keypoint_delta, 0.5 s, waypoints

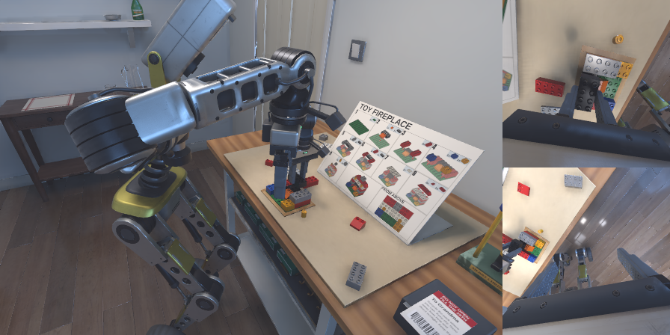R 68 305 468, 0 100 0, -23 0 -97, 110. L 156 503 757, 0 100 0, -89 0 -46, 31. Base. Camera 588, 0 52 85, 100 -1 0

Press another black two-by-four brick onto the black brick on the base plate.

R500500500 L501527499512500507489500495 B500500500
